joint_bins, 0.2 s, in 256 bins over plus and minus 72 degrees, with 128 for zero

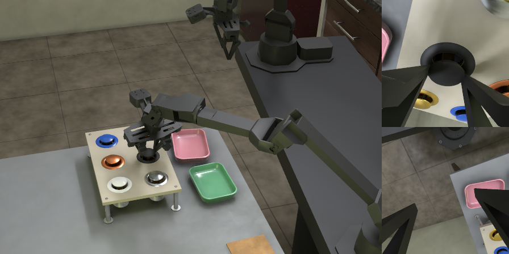R joints 51 9 78 -1 93 50, 316 -155 256, 0 -1 -100, -2 100 -1, 66. L joints 35 54 37 13 71 -36, 564 70 96, 14 -35 -92, 93 36 1, 37. Camera 671 1409 1131, -13 -80 -58, -99 15 1

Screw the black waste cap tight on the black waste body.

128 128 128 128 128 128 255 121 131 126 152 132 83 104
